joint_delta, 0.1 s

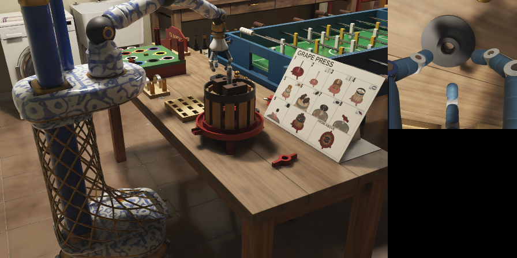R joints -15 68 -9 53 10 60 110, 666 123 69, -2 0 -100, -23 -97 0, 57, tips 0 -37 147, 32 18 147, -31 18 147. Torso joints 580. Base. Camera -361 -1561 707, 41 80 -45, 88 -48 -4

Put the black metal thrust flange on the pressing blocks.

R501505501494502493501501t500500500i500500500m500500500 B500500500
